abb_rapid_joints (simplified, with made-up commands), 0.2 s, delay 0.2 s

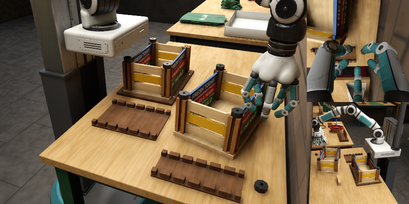R joints 21 47 71 0 62 35, 679 -232 196, 0 0 -100, 56 -83 0, 47, tips 0 -31 146, 29 -10 147, 18 25 146, -18 25 147, -29 -9 146. Torso joints 723. Base. Camera 630 -880 558, -32 80 -51, 93 38 0
MoveAbsJ [20.7,46.8,71.0,0.2,62.2,35.4], v10, fine, tool0;
g_MoveTo 46.5;
Set_thumb [0.0,-31.5,146.3];
Set_index [29.3,-9.6,147.0];
Set_middle [18.3,25.2,146.2];
Set_ring [-18.2,25.4,146.7];
Set_little [-29.3,-9.3,146.3];
Set_torso [723.0];
Set_base [0.0,0.0,0.0];

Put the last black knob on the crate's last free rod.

MoveAbsJ [25.3,60.5,55.3,0.0,63.9,30.9], v400, fine, tool0;
g_MoveTo 46.3;
Set_thumb [0.0,-31.8,146.1];
Set_index [29.2,-9.5,147.0];
Set_middle [19.0,25.1,146.1];
Set_ring [-17.8,26.0,146.2];
Set_little [-30.0,-9.6,146.0];
Set_base [-0.2,-0.2,0.0];
